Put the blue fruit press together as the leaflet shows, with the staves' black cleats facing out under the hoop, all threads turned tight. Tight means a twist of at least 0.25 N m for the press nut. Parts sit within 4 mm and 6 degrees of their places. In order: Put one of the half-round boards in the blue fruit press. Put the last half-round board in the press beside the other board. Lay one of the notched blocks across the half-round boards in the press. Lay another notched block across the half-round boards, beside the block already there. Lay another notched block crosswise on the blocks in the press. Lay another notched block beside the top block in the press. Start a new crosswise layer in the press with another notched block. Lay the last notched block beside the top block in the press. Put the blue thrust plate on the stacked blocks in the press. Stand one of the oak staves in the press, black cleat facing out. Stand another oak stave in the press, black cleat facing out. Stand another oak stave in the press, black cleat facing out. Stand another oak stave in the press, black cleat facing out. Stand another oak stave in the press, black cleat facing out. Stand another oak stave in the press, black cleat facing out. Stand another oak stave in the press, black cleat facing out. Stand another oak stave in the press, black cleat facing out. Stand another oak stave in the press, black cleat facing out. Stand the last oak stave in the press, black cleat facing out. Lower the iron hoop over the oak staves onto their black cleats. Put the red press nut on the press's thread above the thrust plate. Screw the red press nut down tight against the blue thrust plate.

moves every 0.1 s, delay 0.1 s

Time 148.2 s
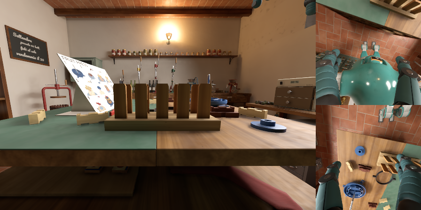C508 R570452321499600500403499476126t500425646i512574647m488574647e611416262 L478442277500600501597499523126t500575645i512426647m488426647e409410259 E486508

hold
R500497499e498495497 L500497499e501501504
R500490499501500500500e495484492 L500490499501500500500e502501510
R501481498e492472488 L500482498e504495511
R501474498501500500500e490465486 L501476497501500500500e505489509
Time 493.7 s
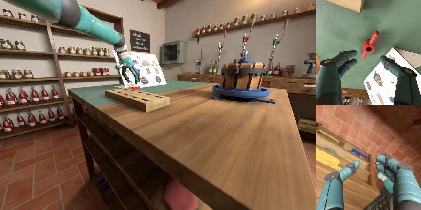C517 R614499267500600500483500401037t500472646i512526646m488526647e615444192 L462518440522591534415500553053t500536645i512466646m488465647e435460347 E546517

hold
L500503500499501499500t500496500i500504500m500504500
L499508501499502498500t500495500i500505500m500505500
L499513501m500505500
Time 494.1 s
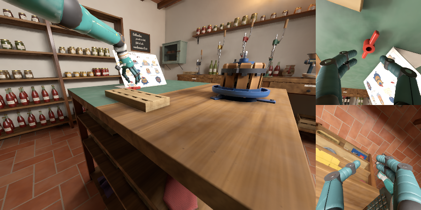C517 R614499267500600500483500401037t500472646i512526646m488526647e615444192 L462518440522592533416501554052t500535645i512466646m488466647e436461347 E546517

L499516501t500495500i500505500m500505500
L501515500t500495500i500505500m500505500
L500513500t500495500m500505500
L500509500t500495500i500504500m500505500
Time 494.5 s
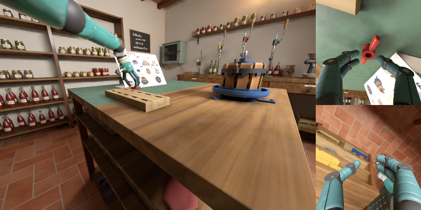C517 R614499267500600500483500401037t500472646i512526646m488526647e615444192 L462524440524591533416502555040t500529645i512472646m488472647e437464347 E546517

L500506500t500496500i500504500m500505500
L500503500t500496500i500504500m500505500
Lt500496500i500504500m500505500
Lt500496500i500504500m500505500
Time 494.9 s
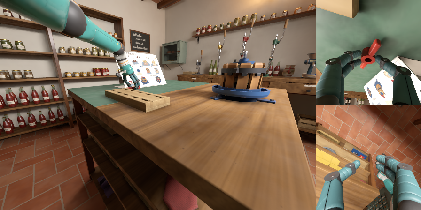C517 R614499267500600500483500401037t500472646i512526646m488526647e615444192 L462527440524591533416502555030t500524645i512477646m488477647e437466347 E546517

Lt500501500i500501500m500500499
Lt500491497i500506498m500507497
Lt500481492i500514495m500515494
Lt500473488i500519493m500521493
L500500500i500519493m500520493
L500501500
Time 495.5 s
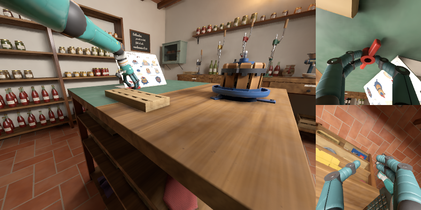C517 R614499267500600500483500401037t500472646i512526646m488526647e615444192 L462527441524591533416502555024t500521645i512479646m488480646e437466347 E546517

Lt500476489
L501499499
L501492498
L503483496500501500500
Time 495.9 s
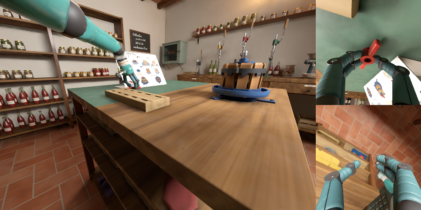C517 R614499267500600500483500401037t500472646i512526646m488526647e615444192 L462527440524591533416502555023t500520645i512480646m488480646e437466347 E546517

L511475487500503500500
L520472476500506500500
L528470465500508500500
L535470458500510500500
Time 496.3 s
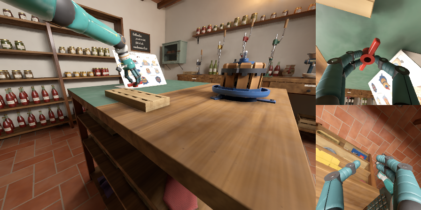C517 R614499267500600500483500401037t500472646i512526646m488526647e615444192 L467518435525591532419502559023t500520644i512480646m488481646e430458345 E546517

L539469454500512500500
L540469453499512500500
L540469452499512500500
L540470453500512500500
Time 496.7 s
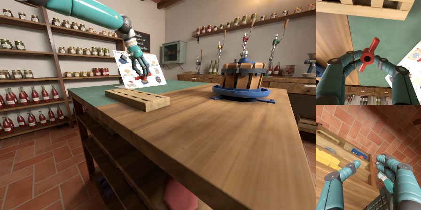C517 R614499267500600500483500401037t500472646i512526646m488526647e615444192 L483505415530591528430501571022t500520644i512480646m488481646e420450339 E546517

L541470453500512500500
L541470453499512500500
L541470453499512500500e510493503
L540470453500512500500
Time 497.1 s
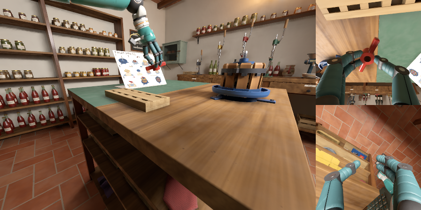C517 R614499267500600500483500401037t500472646i512526646m488526647e615444192 L501492394534591522443501582022t500520644i512480646m488481646e420447338 E546517

L541470453500512500500
L539471454500512500500
L540470453500512499500
L540470453499512500500e530492508
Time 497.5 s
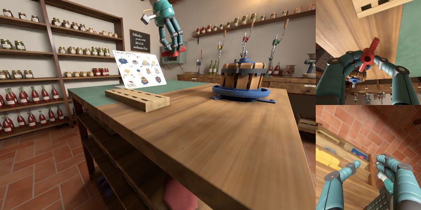C517 R614499267500600500483500401037t500472646i512526646m488526647e615444192 L518479373537591517459500591022t500520644i512480646m488481646e427444341 E546517

L540471454499512500500e536489507
L540471454500512500500e538488505
L535474459500510500500e535490503
L530476465500508499500e532488500
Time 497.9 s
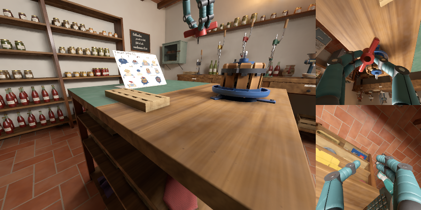C517 R614499267500600500483500401037t500472646i512526646m488526647e615444192 L535466353539592510476500597022t500520644i512480646m488481646e442440344 E546517

L522483474500507499500e524491499
L515489483500505500500
L508494491
L503498497
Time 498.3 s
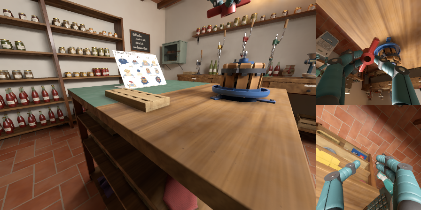C517 R614499267500600500483500401037t500472646i512526646m488526647e615444192 L546458340540591506486500599022t500520644i512480646m488481646e454436343 E546517

hold
hold
hold
B500498499
B500493497
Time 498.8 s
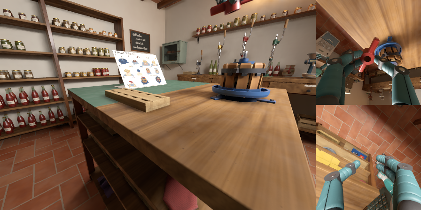C517 R614499267500600500483500401037t500472646i512526646m488526647e615444192 L546458339540591506486500599022t500520644i512480646m488481646e455436343 E546517

B501486495
B501480493
B501475491
B501471489
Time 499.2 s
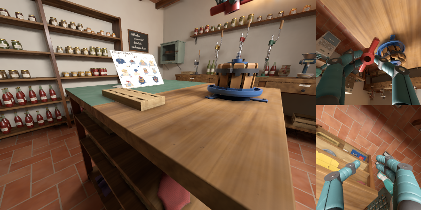C517 R614499267500600500483500401037t500472646i512526646m488526647e615444192 L546458340540591505486500599022t500520644i512480646m488481646e455436343 E546517

B501468488
B501466487
B501465487
B501466487
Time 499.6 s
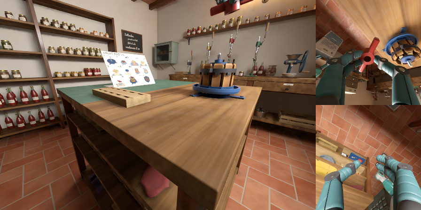C517 R614499267500600500483500401037t500472646i512526646m488526647e615444192 L546458340540591506486500599022t500520644i512480646m488481646e455436343 E546517

B501468488
B501472489
B501476491
B501480493
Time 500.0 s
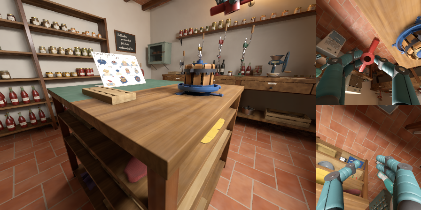C517 R614499267500600500483500401037t500472646i512526646m488526647e615444192 L546458339540592506486500599022t500520644i512480646m488481646e454436344 E546517

B501486495
B500492497
hold
hold
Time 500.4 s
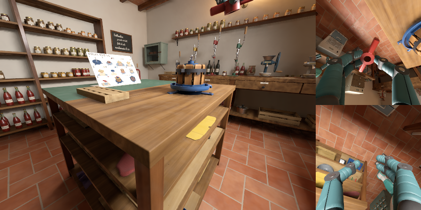C517 R614499267500600500483500401037t500472646i512526646m488526647e615444192 L546458339540592506486500599022t500520644i512480646m488481646e454436344 E546517

hold
hold
hold
hold
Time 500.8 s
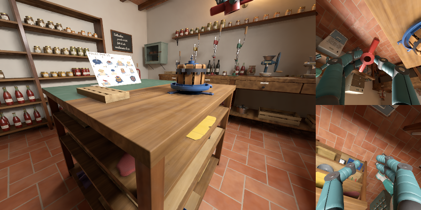C517 R614499267500600500483500401037t500472646i512526646m488526647e615444192 L546458340540591506486500599022t500520644i512480646m488481646e455436343 E546517

hold
hold
B503498503
B509495508
B516491514
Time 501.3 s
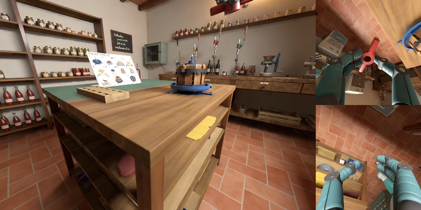C517 R614499267500600500483500401037t500472646i512526646m488526647e617444193 L546458339540591506486500599022t500520644i512480646m488481646e455436344 E546517

B523487519
B529483525
B536480530
B541477535
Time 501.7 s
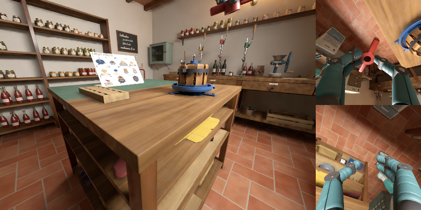C517 R614499267500600500483500401037t500472646i512526646m488526647e616444192 L546458339540591506486500599022t500520644i512480646m488481646e455436343 E546517

B546475539
B551473543
B554471546
B558469549
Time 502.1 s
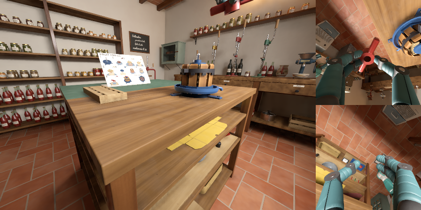C517 R614499267500600500483500401037t500472646i512526646m488526647e615444192 L546458339540591506486500599022t500520644i512480646m488481646e455436343 E546517

B560468551
B561468552
B562467553
B562467552
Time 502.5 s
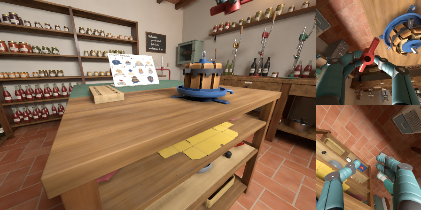C517 R614499267500600500483500401037t500472646i512526646m488526647e615444192 L546458339540591506486500599022t500520644i512480646m488481646e455436344 E546517

B562467552
B560468551
B558469549
B554471546
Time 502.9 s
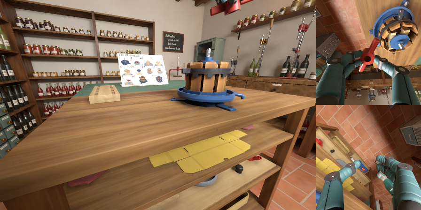C517 R614499267500600500483500401037t500472646i512526646m488526647e615444192 L546458339540591506486500599022t500520644i512480646m488481646e454436343 E546517

Lt500478490i500519493m500520492 B550473543
B545476539
B541478535
B535481529
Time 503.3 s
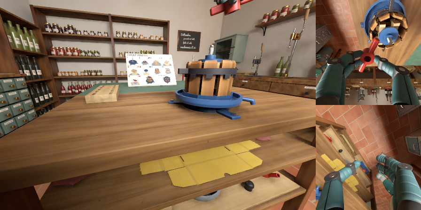C517 R614499267500600500483500401037t500472646i512526646m488526647e615444192 L546458340540591506486500599022t500520644i512480646m488481646e454436343 E546517

B529484524
B522487519
B515491514
B509495508
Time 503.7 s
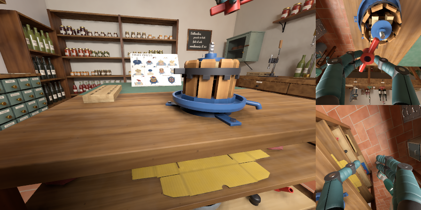C517 R614499267500600500483500401037t500472646i512526646m488526647e615444192 L546458340540592505486500599022t500520644i512480646m488481646e454436343 E546517

hold
hold
hold
hold
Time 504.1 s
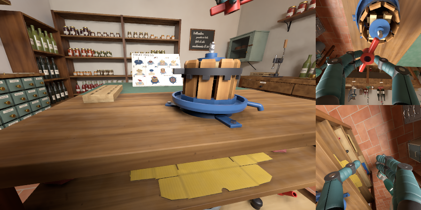C517 R614499267500600500483500401037t500472646i512526646m488526647e615444192 L546458340540591506486500599022t500520644i512480646m488481646e455436343 E546517

hold
hold
hold
L497506505
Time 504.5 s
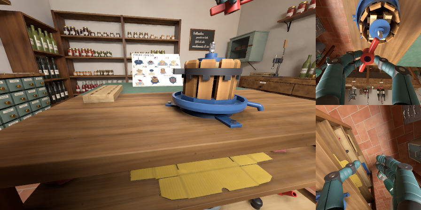C517 R614499267500600500483500401037t500472646i512526646m488526647e615444192 L546458340540591506486500599022t500520644i512480646m488481646e455436343 E546517

L495514511
L492521517500499500500
L490524520
L492520516500499500500
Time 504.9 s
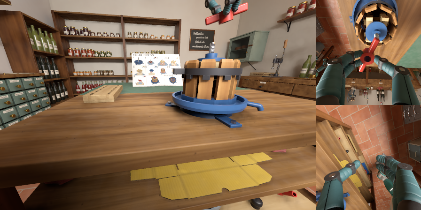C517 R614499267500600500483500401037t500472646i512526646m488526647e615444192 L545464344540591506486500599022t500520644i512480646m488481646e451438344 E546517

L495512510
L498505505
hold
L500500500
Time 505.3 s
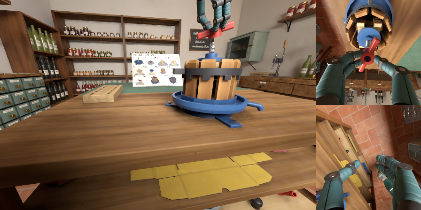C517 R614499267500600500483500401037t500472646i512526646m488526647e615444192 L542470349540591506485500599022t500520644i512480646m488481646e447441345 E546517

hold
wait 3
L500499501499500505500
L501499501497501511500
L503498500496501513500
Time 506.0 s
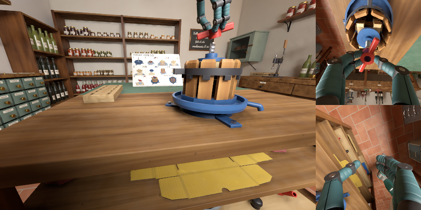C517 R614499267500600500483500401037t500472646i512526646m488526647e615444192 L542470349537593506485500599022t500520644i512480646m488481646e449441345 E546517

L503498500497501513500
L502498500497501513500
L502500500497501513500
L501505500498500508500
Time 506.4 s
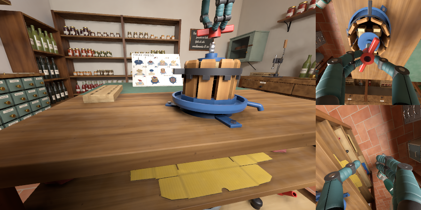C517 R614499267500600500483500401037t500472646i512526646m488526647e615444192 L543470349518598500486502599022t500520644i512480646m488481646e462439344 E546517

L500510500
L499513501
L500512500
L500511500
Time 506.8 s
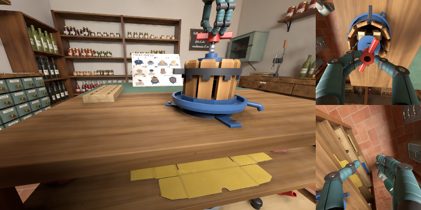C517 R614499267500600500483500401037t500472646i512526646m488526647e615444192 L543474350511599498486503599022t500520644i512480646m488481646e465440344 E546517

L500509500
L500505500
hold
L500500500
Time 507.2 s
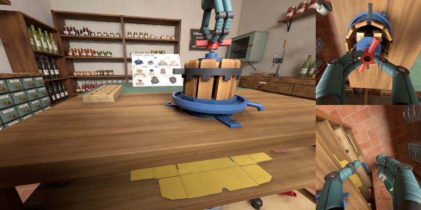C517 R614499267500600500483500401037t500472646i512526646m488526647e615444192 L543478349511599498486503599022t500520644i512480646m488481646e464442345 E546517

hold
hold
L501500501500518500500
L501500501500536500500
L502500501500546500500e508503500
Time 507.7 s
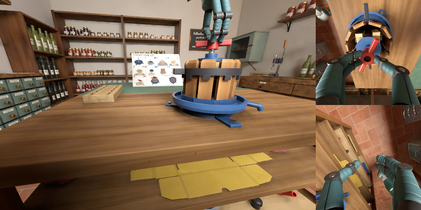C517 R614499267500600500483500401037t500472646i512526646m488526647e615444192 L543478350511599496504503600022t500520644i512480646m488481646e465442345 E546517

L502500500500550500500
L502500500500551499500
L502500500499548499500
L502500500500537500500
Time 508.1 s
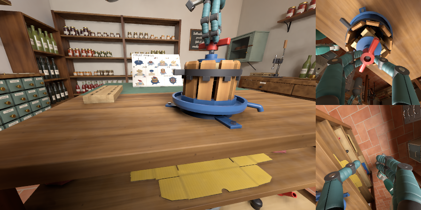C517 R614500267500600500483500401037t500472646i512526646m488526647e615445192 L543479349505599490576503565022t500520644i512480646m488481646e470445345 E546517

Re499500500 L501500500500523500500e505495498
L501500500500512500500
hold
hold
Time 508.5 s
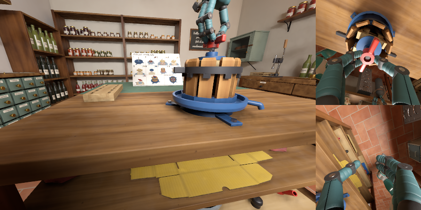C517 R614498267500600500483500401037t500472646i512526646m488526647e615443192 L544477349502599489588503547022t500520644i512480646m488481646e471443345 E546517

hold
Lt500483494i500515495m500515495
L501499500t500494498i500505498m500505498
Lt500501500i500499500m500499500
L501499500t500502500i500498500m500498500
L500498500t500503500i500497500m500497500
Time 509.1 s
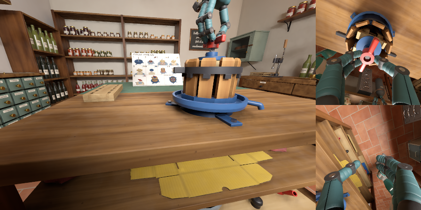C517 R614498267500600500483500401037t500472646i512526646m488526647e615443192 L544477349502599489588503547025t500521645i512478646m488479646e471442344 E546517

L500498499t500504500i500497500m500497500
L498501494502500500500t500513501i500488500m500487500
L496503487504500501500t500521501i500478500m500479500
L495503480505500501500t500527501i500474500m500474500
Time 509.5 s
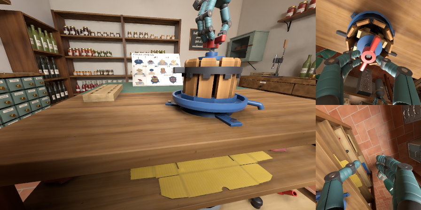C517 R614498267500600500483500401037t500472646i512526646m488526647e615443192 L543477348502600491588502547041t500529645i512471646m488471647e471442344 E546517

L494501475505500501500t500523500i500478500m500478500
L489500472504500501500
L482500473503500501500
L471501479502500501500
